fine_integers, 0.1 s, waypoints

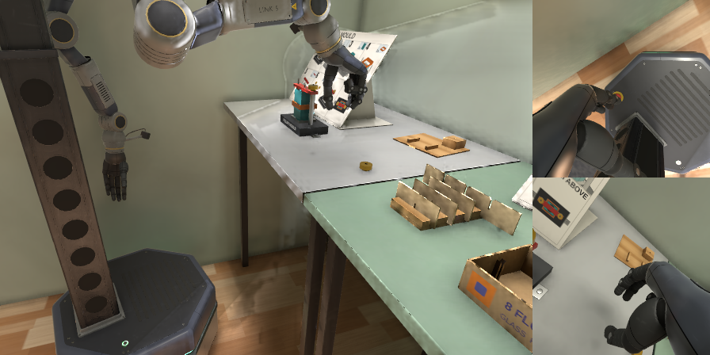R 489 -376 921, 0 0 -100, 98 -19 0, 44, tips 15 17 124, 24 76 125, 6 76 125, -10 41 66, -22 40 59. L 42 153 564, -16 -71 -69, 2 -70 72, 96, tips 15 12 123, 21 -106 124, 4 -106 125, -13 -107 122, -28 -104 102. Base. Camera -107 -953 1109, 50 75 -43, 84 -55 1
48944,-37648,92071,-24262,-19947,75,4389,1476,1749,12400,2409,7628,12498,644,7647,12534,-1013,4056,6622,-2174,3951,5947,4223,15301,56398,23344,-563,-1943,9600,1503,1200,12308,2110,-10567,12423,401,-10621,12529,-1256,-10691,12154,-2816,-10437,10222,0,0,0

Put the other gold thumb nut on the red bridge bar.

48229,-40241,90689,-22743,-21698,40,4376,1487,1725,12401,2408,7634,12496,642,7596,12528,-1014,4056,6624,-2182,3966,5895,4232,15239,56409,23366,-605,-1956,9600,1501,1198,12309,2112,-10566,12424,401,-10619,12530,-1257,-10690,12154,-2817,-10436,10223,11,78,-2
